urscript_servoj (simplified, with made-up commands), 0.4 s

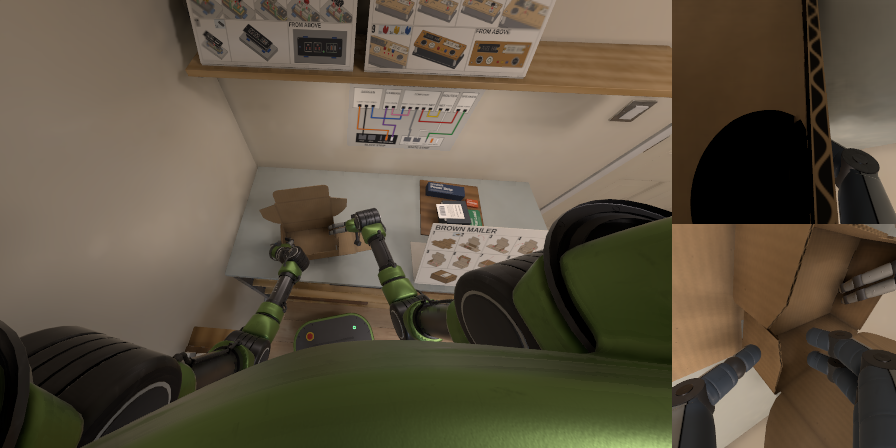R joints -5 -1 87 1 -64 -85, 522 -91 81, 27 67 -69, -23 74 63, 40, tips 0 -30 145, 12 28 147, -12 28 147. L joints -25 -2 72 -61 -67 -26, 532 149 26, 67 0 -74, 3 100 3, 4, tips 0 8 143, 12 -13 146, -12 -13 146. Torso joints 758. Base. Camera 93 -13 965, 46 -8 -88, -18 -98 0
right: servoj([-0.0871, -0.0233, 1.5122, 0.0113, -1.1237, -1.4826])
right: rq_move(174)
right: set_thumb([0.000, -0.030, 0.145])
right: set_index([0.012, 0.028, 0.147])
right: set_middle([-0.012, 0.028, 0.147])
left: servoj([-0.4416, -0.0381, 1.2504, -1.0707, -1.1678, -0.4590])
left: rq_move(248)
left: set_thumb([0.000, 0.008, 0.143])
left: set_index([0.012, -0.013, 0.146])
left: set_middle([-0.012, -0.013, 0.146])
set_torso([0.758])
set_base([0.000, 0.000, 0.0000])

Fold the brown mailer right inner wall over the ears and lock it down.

right: servoj([0.2168, 0.0432, 1.4483, 0.1388, -1.3695, -1.7760])
right: rq_move(173)
right: set_thumb([0.000, -0.029, 0.145])
right: set_index([0.012, 0.027, 0.147])
left: servoj([-0.4467, -0.0360, 1.2199, -1.0923, -1.1630, -0.4207])
left: rq_move(255)
left: set_thumb([0.000, -0.008, 0.134])
left: set_index([0.012, 0.003, 0.139])
left: set_middle([-0.012, 0.004, 0.139])
set_base([0.000, 0.000, -0.0006])
